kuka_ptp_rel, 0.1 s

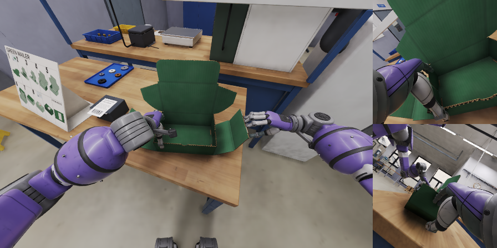R joints 52 53 -26 71 143 -83 -97, 467 -247 82, 9 73 -68, 8 67 74, 57, tips 15 11 124, 21 83 125, 4 83 125, -13 83 122. L joints 61 37 -50 133 12 -96 67, 466 97 81, 14 -8 -99, -99 -12 -13, 96, tips 15 16 121, 21 -111 121, 4 -116 121, -12 -106 121. Torso joints 401. Base. Head 0 50. Camera 172 0 477, 64 0 -77, 0 -100 0

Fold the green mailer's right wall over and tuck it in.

R: PTP_REL {A1 0.09, A2 -0.03, A3 -0.10, A4 3.16, A5 -0.89, A6 2.57, A7 2.03}
R: GRIP(56.6)
